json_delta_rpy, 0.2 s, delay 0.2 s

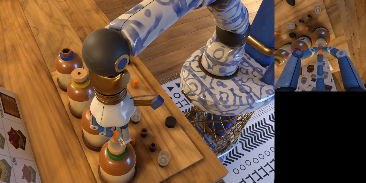R 602 177 246, -5 0 -100, 82 57 -4, 13, tips 0 -14 146, 13 7 146, -13 7 147. Base. Camera 718 446 744, -34 -55 -76, -88 47 5

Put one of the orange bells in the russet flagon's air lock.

{"arm": {"grip": 0.13, "thumb": {"thumb_x": 0.0, "thumb_y": -1.5, "thumb_z": 0.0}, "index": {"index_x": 2.0, "index_y": 1.4, "index_z": -0.4}, "middle": {"middle_x": -2.0, "middle_y": 1.6, "middle_z": -0.5}}}
